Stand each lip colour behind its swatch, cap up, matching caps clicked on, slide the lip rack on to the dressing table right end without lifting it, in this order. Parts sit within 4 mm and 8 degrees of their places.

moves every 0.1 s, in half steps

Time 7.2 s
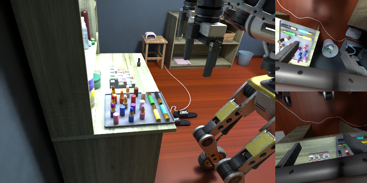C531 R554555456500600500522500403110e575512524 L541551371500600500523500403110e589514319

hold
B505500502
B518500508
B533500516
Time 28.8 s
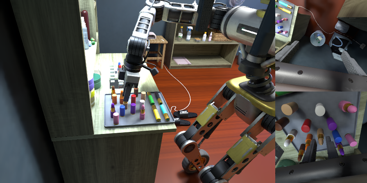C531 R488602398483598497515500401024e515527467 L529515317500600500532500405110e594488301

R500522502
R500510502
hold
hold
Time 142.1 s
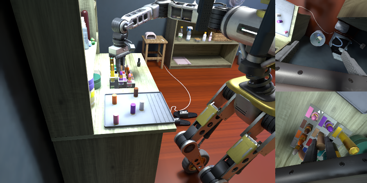C531 R479597454500600500441500419019e530528504 L529515317500600500532500405110e594488301

R500500500500500500509
hold
hold
R500488500
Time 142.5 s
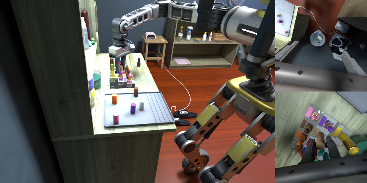C531 R479597454500600500441500419028e530528504 L529515317500600500532500405110e594488301

R500466500
R500444496
R503428488500498500500
R510440466500492500500
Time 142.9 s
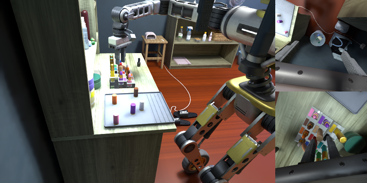C531 R479584452500600500442500419028e530525504 L529515317500600500532500405110e594488301

R519476435500484500500
R524508415500480500500
R524522409500480500500e468498448
R524528409500478500500e469502444
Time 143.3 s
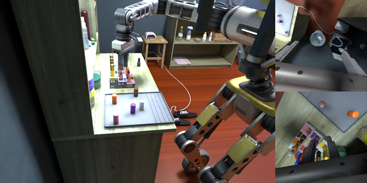C531 R484585437500600500453500412028e525524496 L529515317500600500532500405110e594488301

R524528409500478500500e469504438
R524528409500480500500
R524526409500480500500
R524528409498478500500
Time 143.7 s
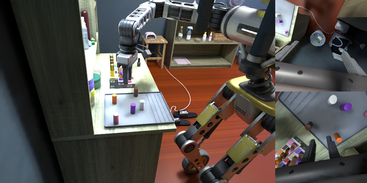C531 R490592414500600500470500405028e518525481 L529515317500600500532500405110e594488301

R524528409498478500500
R524526415500480500500
R522522421500480500500
R517518435500484500500
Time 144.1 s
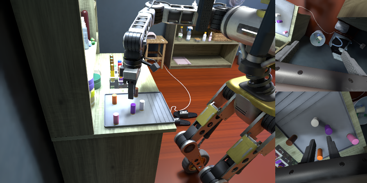C531 R495597396500600500485500401028e515529465 L529515317500600500532500405110e594488301

R512514455498490500500
R507508474498494500500
hold
R500500498
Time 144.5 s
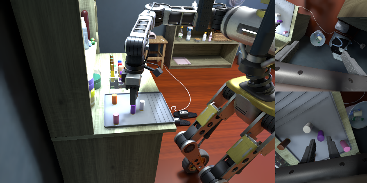C531 R496599391500600500489500401028e515530459 L529515317500600500532500405110e594488301

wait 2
R500520502
R500540502
R500542500
R498530500
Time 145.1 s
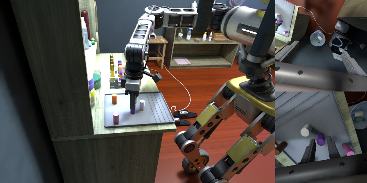C531 R496605391501600500489500401028e515533459 L529515317500600500532500405110e594488301

R500518500
R500510500
hold
hold
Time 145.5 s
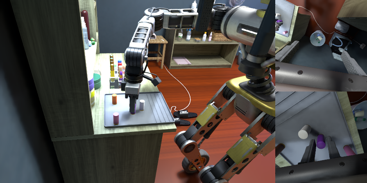C531 R496608391500600500489500401028e515535458 L529515317500600500532500405110e594488301

R500500500500500502481
hold
hold
hold
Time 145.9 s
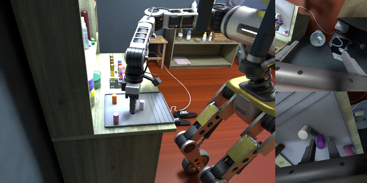C531 R496608391500600500489500401028e515535458 L529515317500600500532500405110e594488301

hold
hold
hold
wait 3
R500478504
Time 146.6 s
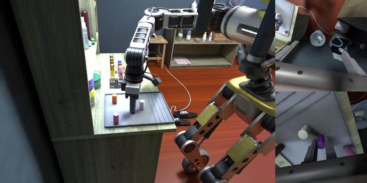C531 R496608391500600500489500401019e515535458 L529515317500600500532500405110e594488301

R497456512
R490446536e500464534 Le500502500
R483448559
R478454575
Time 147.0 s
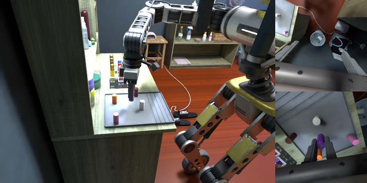C531 R493596400499600499489499401019e515528466 L529515317500600500532500405110e594488301

R476462583
R474464587
R474464587
R476464585
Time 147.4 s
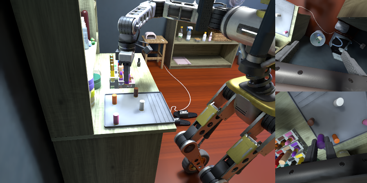C531 R488588420500600499489499401019e519525483 L529515317500600500532500405110e594488301

R476466585
R474466587
R474470585
R478486575e524492541
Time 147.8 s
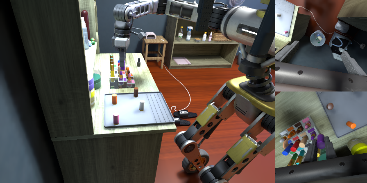C531 R482581438500600499489499401019e525523495 L529515317500600500532500405110e594488301

R483508561502500500500
R488524535
R495530514
R498518502
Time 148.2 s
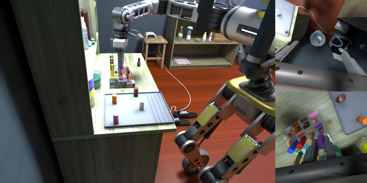C531 R480586445500600500489500401019e527524500 L529515317500600500532500405110e594488301

R500506500
hold
hold
R500510500
R502522498
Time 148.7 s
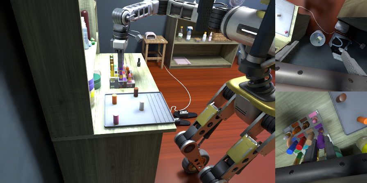C531 R480586445499600500489500401019e527525500 L529515317500600500532500405110e594488301

R500530498
R500532500
R500532500
R500532500
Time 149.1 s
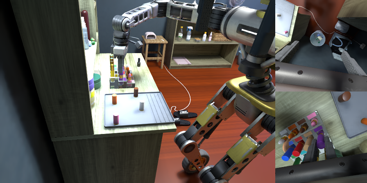C531 R480594445500600500489500401019e526527499 L529515317500600500532500405110e594488301

R500536500
R500536500
R502534502
R504528502
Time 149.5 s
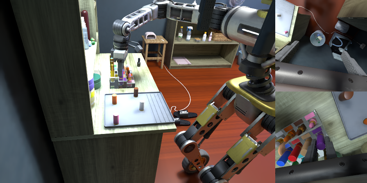C531 R480598444498600500489500401020e526529499 L530515317499600500532500405110e594488301

R504512502
R504500502
hold
R502498500
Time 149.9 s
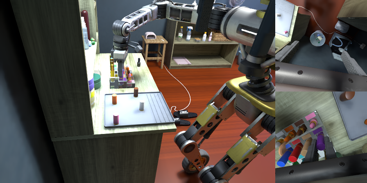C531 R480598445499600500489500401019e526529499 L529516317500600500532500405110e594488301

hold
hold
R500498500500500500510
R500500500500500500509
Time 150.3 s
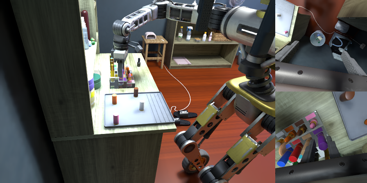C531 R480598445499600500489500401029e526529499 L529515317500600500532500405110e594488301

R500500500
hold
R500486500
R500464500
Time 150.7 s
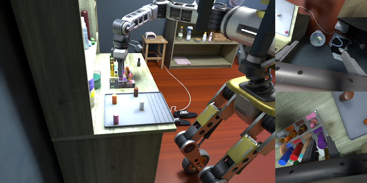C531 R480595445499600500489500401028e526529499 L529515317500600500532500405110e594488301

R502442496
R504426490
R515438469e495472488
R533474437e485482473
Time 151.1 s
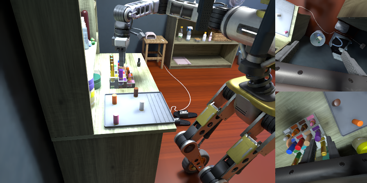C531 R483582440499600500489500401028e526523499 L529515317500600500532500405110e594488301

R544506418500500498500e476492457
R546520412
R544522414
R544522414
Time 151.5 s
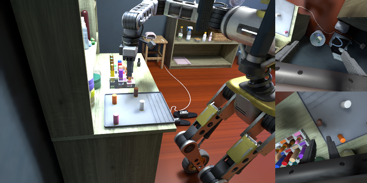C531 R493586421500600500489500401028e521523488 L529515317500600500532500405110e594488301

R546524412
R546524414
R542528420
R535534430
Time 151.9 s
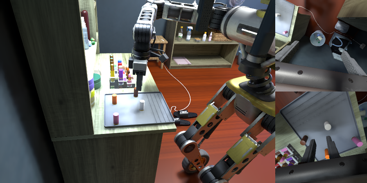C531 R502591404500600500489500401028e516525474 L529515317500600500532500405110e594488301

R524538451
R513536477e495512472
R504526492
R500512498
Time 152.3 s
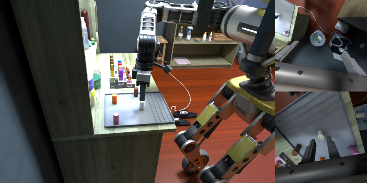C531 R505599397500600500489500401028e515528467 L529515317500600500532500405110e594487300

hold
hold
hold
R500518502
R500538502
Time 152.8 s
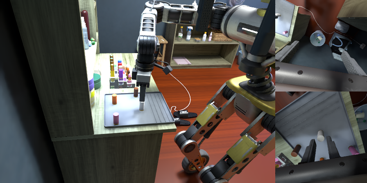C531 R505600397500600500489500401028e515529467 L529515317500600500532500405110e594488300

R500542500
R500532498
R500518500
R500508502
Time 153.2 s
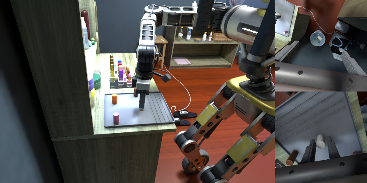C531 R505607397500600500489500401028e515533466 L529515317500600500532500405110e594488300

hold
hold
R500500500500500500481
hold
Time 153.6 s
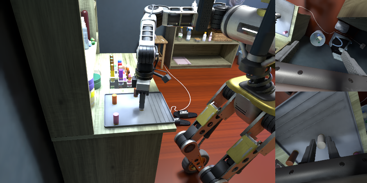C531 R505608397500600500489500401019e515533466 L529515317500600500532500405110e594488300

hold
hold
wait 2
R500476500
R500450502
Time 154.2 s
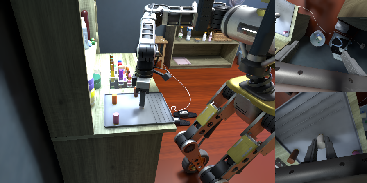C531 R505604397500600500489500401019e515532467 L529515317500600500532500405110e594488300

R495428512
R493422528
R487438557
R480462583
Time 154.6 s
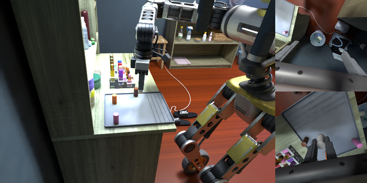C531 R503590407500600500489500401019e516525475 L529515317500600500532500405110e594488300

R477476597
R477480599
R477480597e536490578
R475478597e541492574
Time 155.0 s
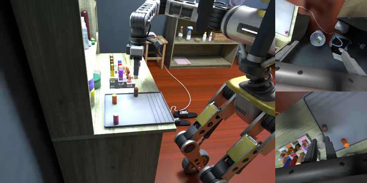C531 R498585428500600499489499401019e523523493 L529516317500600500532500405110e594488300

R475478597e543494568
R475480599
R477480599
R477480597
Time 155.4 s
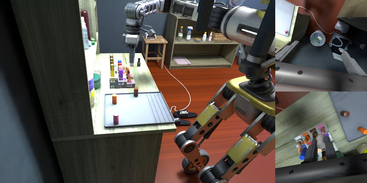C531 R493580450500600499489499401019e533523508 L529515317500600500532500405110e594488301

R477480597
R475482597
R478496589
R482514575
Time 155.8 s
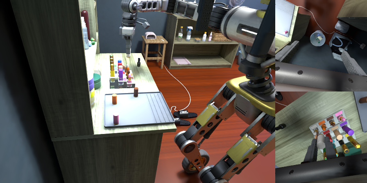C531 R488578468500600499489499401019e542525517 L529515317500600500532500405110e594488301

R488534545
R495548516
R500546502
R500536500
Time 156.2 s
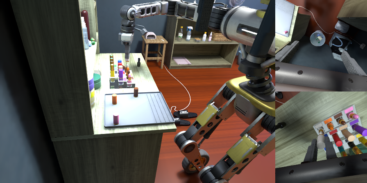C531 R487588475500600500489500401019e544528518 L529515317500600500532500405110e594488301

R500520500
hold
hold
hold
R500510500
